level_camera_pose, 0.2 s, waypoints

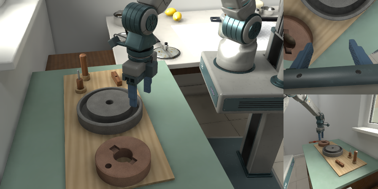R -6 452 665, 0 100 0, 49 0 87, 70. Camera 602, 0 56 83, 100 0 0
R499613416500600500549500587070

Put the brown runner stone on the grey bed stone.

R497619405499600501557500582070
